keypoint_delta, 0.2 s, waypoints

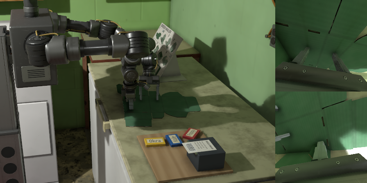R -19 845 1756, 5 98 21, 3 21 -98, 0. L 74 852 1883, 1 90 -43, 100 0 3, 77. Base. Camera 870, 1 40 92, 100 -1 0

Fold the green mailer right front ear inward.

R512502463496498506497500497 L499513498504501504495501504 B500500500
